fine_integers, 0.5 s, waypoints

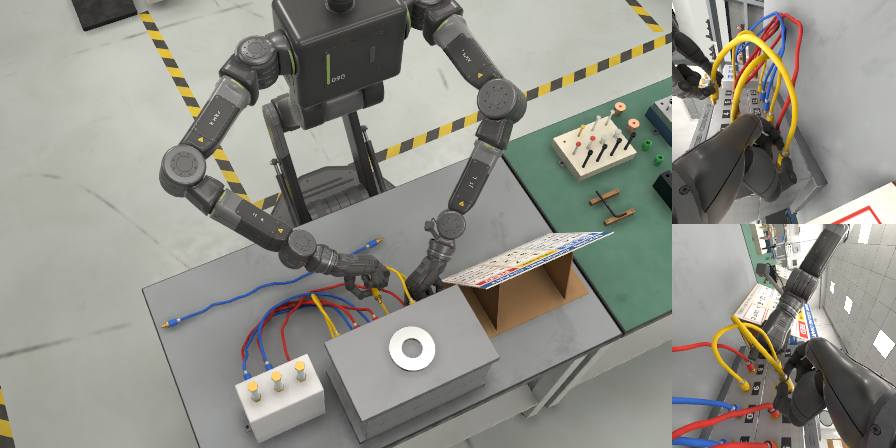R 572 -170 159, 71 19 -68, -1 97 26, 4, tips 17 33 106, 18 59 108, 6 45 63, -10 43 56, -22 42 51. L 622 -53 61, 69 -2 -72, 2 100 0, 4, tips 19 -33 107, 19 -59 108, 6 -45 63, -10 -43 56, -22 -42 51. Base. Camera 1173 -534 1745, -45 19 -87, 41 91 -1
57150,-16972,15905,1191,23378,3160,364,1703,3311,10647,1819,5866,10801,635,4485,6266,-971,4321,5571,-2192,4193,5109,62214,-5347,6051,286,23743,-123,371,1948,-3296,10658,1873,-5866,10830,625,-4468,6290,-1037,-4274,5587,-2211,-4216,5086,0,0,0

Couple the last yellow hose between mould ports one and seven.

57275,-16989,15843,1191,23386,3161,0,1700,3826,10435,1949,5048,10340,636,4436,6291,-984,4260,5591,-2128,4109,5172,62145,-5194,5945,248,23729,-77,797,1967,-2935,10696,1862,-6140,10828,627,-4512,6240,-1010,-4217,5616,-2172,-4215,5075,29,-2,2
